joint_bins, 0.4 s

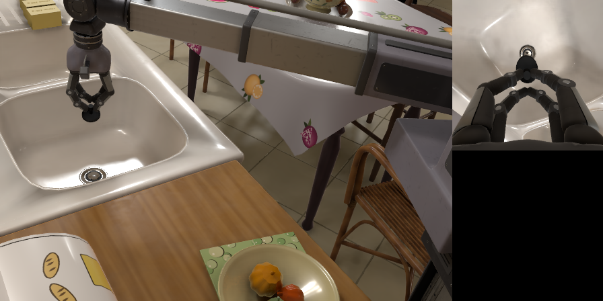R joints -69 209 209 0 -90 -21, 369 839 935, 0 0 -100, 0 100 0, 7, tips 18 -12 145, 18 11 146, -18 4 146, -18 -5 145. Torso joints 851. Camera -678 728 1637, 77 -16 -62, -11 -99 12

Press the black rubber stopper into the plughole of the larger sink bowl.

128 128 128 128 128 128 0 128 128 128 128 128 128 128 128 128 128 128 128 95
